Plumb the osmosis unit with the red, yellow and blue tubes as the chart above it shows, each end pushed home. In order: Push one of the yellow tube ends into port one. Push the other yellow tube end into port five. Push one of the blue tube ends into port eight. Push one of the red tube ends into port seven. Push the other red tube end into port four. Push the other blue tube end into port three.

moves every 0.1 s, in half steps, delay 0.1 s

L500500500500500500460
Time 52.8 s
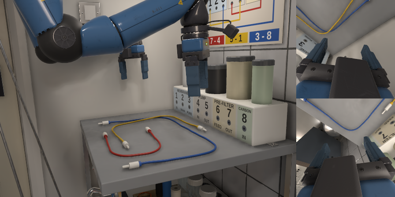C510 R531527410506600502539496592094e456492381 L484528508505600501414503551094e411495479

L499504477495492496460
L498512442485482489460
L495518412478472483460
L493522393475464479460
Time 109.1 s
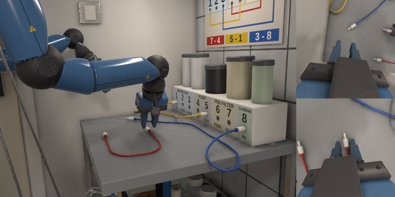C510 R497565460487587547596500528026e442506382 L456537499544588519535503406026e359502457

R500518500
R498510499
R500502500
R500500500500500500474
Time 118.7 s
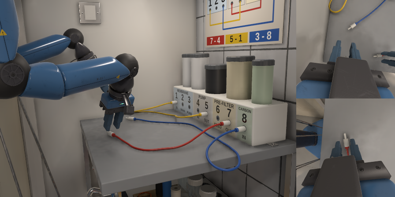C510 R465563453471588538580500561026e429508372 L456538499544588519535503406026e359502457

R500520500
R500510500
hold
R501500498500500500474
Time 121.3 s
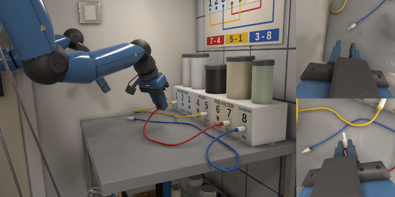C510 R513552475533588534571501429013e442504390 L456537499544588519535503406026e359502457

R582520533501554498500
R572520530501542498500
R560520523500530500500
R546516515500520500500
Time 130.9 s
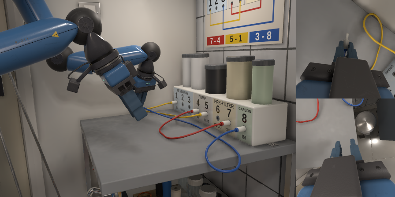C510 R493538394545587518534502406026e393501356 L487555500476592531580500560013e422503474

L545486496500576500500
L545490496500578500500
L547492496498578499500
L548498494498578499500
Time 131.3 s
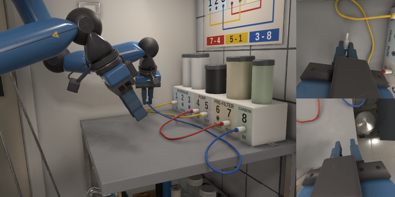C510 R493538394545588518534502406026e393501356 L499551499500592539600501498013e419504472

L548502494501578498500
L550506495501576498500
L554510496500576500500
L558516498500576500500
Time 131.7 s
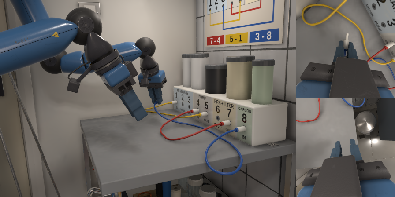C510 R493538394545588518534502406026e393501356 L508551498520592534586500449013e417504472

L563520501500572500500
L563522506500560500500
L560522511498546499500
L549518512498532499500
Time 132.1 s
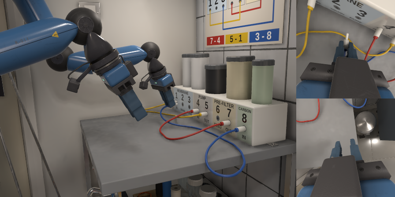C510 R493538394545587518534502406026e393501356 L522556498534592519548501412013e423502475

L535514509500518500500
L517508506500508500500
hold
hold
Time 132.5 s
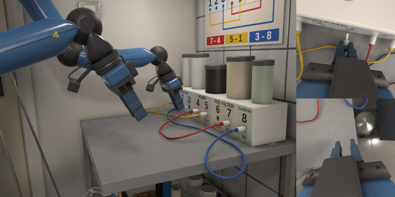C510 R493538394545588518534502406026e393501356 L530559500537592513533500406013e430499478

hold
hold
hold
hold
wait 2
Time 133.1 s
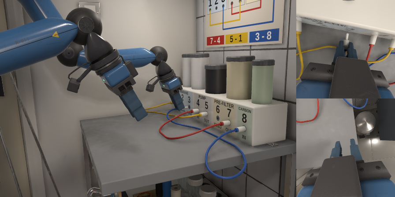C510 R493538394545588518534502406026e393501356 L530559500537592513533500406013e430499478

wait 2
L504498501
L508498502
L509498505
L509498505
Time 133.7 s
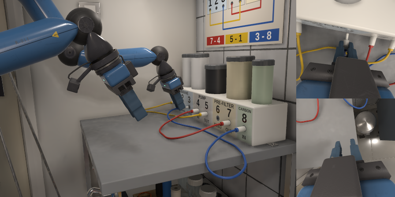C510 R493538394545588518534502406026e393501356 L531559501537592513533500406013e431498478

L510498503
L511500504
L513500504
L513500506501500498500
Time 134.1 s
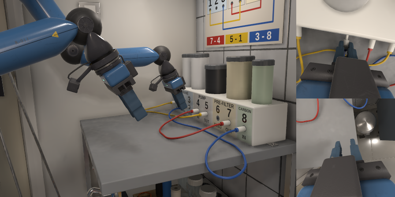C510 R493538394545587518534502406026e393501356 L533559501536592513533500406013e433497479

L515500507
L515500507
L515498507
L517498507
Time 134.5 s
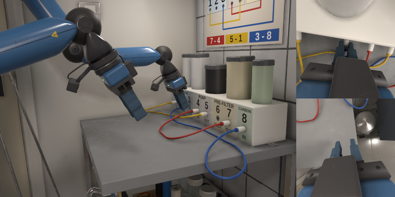C510 R492538394545587518534502406026e393501356 L534559502536592512533500406013e435496479

R502500501 L520498509
L524498510
L524498510
L524498510
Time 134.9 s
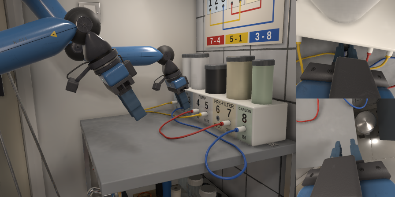C510 R492538394545587518534502406026e393501356 L536559502535593512533500406013e438494480

L530498512
L534498513
L506506502500500500500
hold
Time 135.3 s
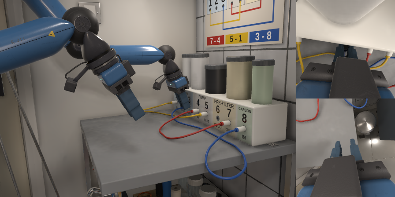C510 R492538394545587518534502406026e392501356 L536559502534593512533500406013e439493480

hold
hold
L508504502
hold
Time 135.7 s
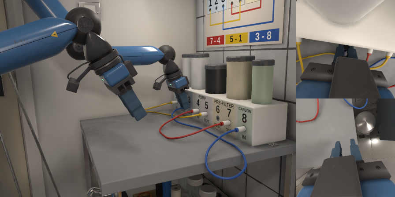C510 R492538394545587518534502406026e393501356 L536559502534593512533500406013e439494480

L506504502
L502504501
L500504500
hold
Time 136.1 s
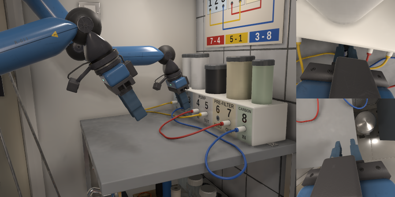C510 R493538394545587518534502406026e393501356 L536559502534593512533500406013e438494480

hold
L500500500
hold
hold
hold
